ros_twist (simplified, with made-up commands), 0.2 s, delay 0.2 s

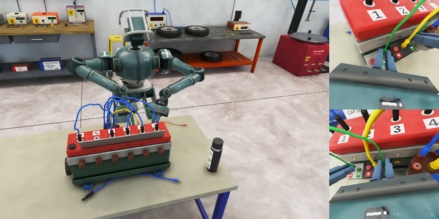R 601 -124 191, 81 12 -58, 14 -99 -1, 9. L 602 -1 174, 66 -50 -57, -60 -80 0, 9. Base. Camera 1606 -260 954, -80 25 -54, 27 96 5

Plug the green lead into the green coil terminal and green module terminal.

right_twist: {linear: {x: -0.009, y: -0.006, z: -0.022}, angular: {x: 0.15, y: -0.12, z: 0.00}}
right_gripper: {position: 0.000}
left_twist: {linear: {x: -0.009, y: 0.006, z: -0.031}, angular: {x: -0.06, y: 0.02, z: 0.00}}
left_gripper: {position: 0.000}
cmd_vel: {linear: {x: 0.000, y: 0.000}, angular: {z: 0.00}}
